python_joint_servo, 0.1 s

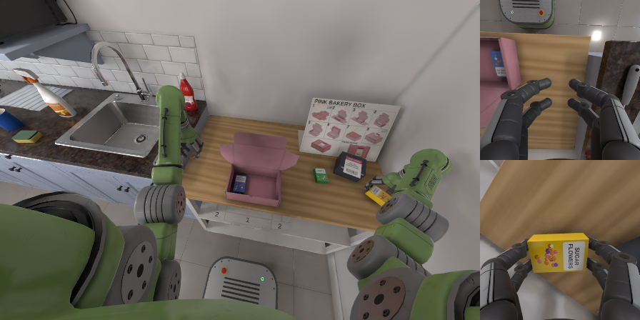R joints 39 41 29 20 35 -109 -50, 536 -572 843, 0 0 -100, 70 72 0, 80, tips 19 -50 147, 18 46 146, -18 47 147, -18 -49 146. L joints 13 -8 96 29 72 -162 -31, 506 294 1006, 0 1 -100, 0 100 1, 26, tips 18 21 147, 18 -21 147, -18 -21 147, -18 21 147. Torso joints 697. Base. Camera 108 10 1536, 59 11 -80, 17 -99 0
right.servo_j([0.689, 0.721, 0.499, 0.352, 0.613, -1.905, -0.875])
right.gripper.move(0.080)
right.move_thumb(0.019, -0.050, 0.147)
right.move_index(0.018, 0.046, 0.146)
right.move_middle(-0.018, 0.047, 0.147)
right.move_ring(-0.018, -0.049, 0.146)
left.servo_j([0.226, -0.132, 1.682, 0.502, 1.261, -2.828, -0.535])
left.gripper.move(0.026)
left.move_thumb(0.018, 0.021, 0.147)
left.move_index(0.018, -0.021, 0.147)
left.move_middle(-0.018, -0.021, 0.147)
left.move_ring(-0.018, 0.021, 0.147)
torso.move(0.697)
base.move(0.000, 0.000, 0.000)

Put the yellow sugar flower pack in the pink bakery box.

right.servo_j([0.681, 0.646, 0.707, 0.335, 0.709, -2.082, -0.787])
right.gripper.move(0.065)
right.move_thumb(0.019, -0.045, 0.147)
right.move_index(0.018, 0.033, 0.146)
right.move_middle(-0.018, 0.035, 0.146)
right.move_ring(-0.018, -0.032, 0.145)
left.servo_j([0.227, -0.133, 1.683, 0.503, 1.261, -2.828, -0.536])
left.move_index(0.018, -0.022, 0.147)
